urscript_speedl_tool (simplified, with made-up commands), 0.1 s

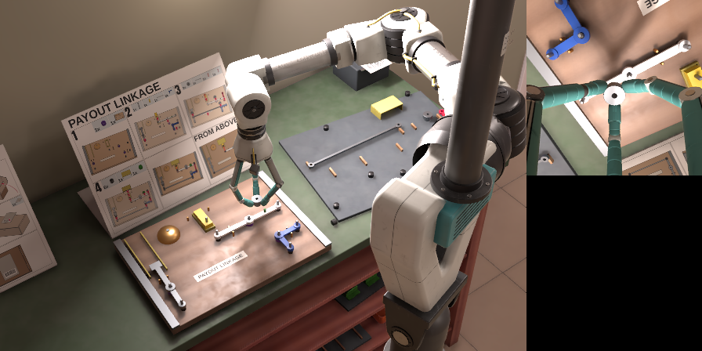R -71 1300 1262, 1 100 -1, -89 1 45, 19, tips 0 -15 199, 13 8 199, -15 9 199. Base. Camera 1395, -3 70 72, 100 4 0

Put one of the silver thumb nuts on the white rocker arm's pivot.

speedl(in_tool([0.024, 0.024, 0.062, 0.03, 0.02, -0.59]), a=5)
rq_move(248)
set_thumb([0.000, 0.000, 0.000])
set_index([0.000, 0.000, 0.000])
set_middle([0.000, 0.000, 0.000])
set_base([0.000, 0.000, 0.00])
